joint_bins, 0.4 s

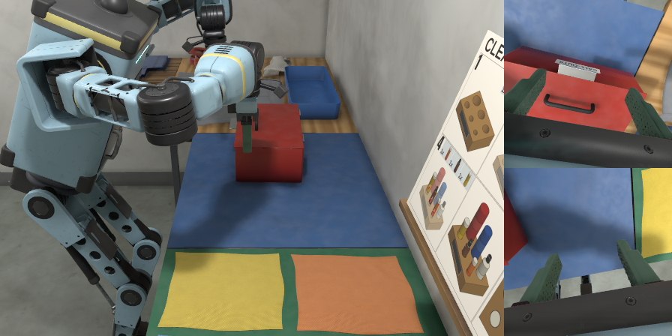R joints 120 47 -89 117 -84 94 -112, 439 -203 232, 1 -2 -100, 2 -100 2, 70. L joints 135 48 -100 136 -80 83 -93, 345 173 239, 6 0 -100, 0 100 0, 100. Torso joints 435. Base. Camera 460 -1313 769, -1 87 -48, 100 1 0

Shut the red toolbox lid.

done
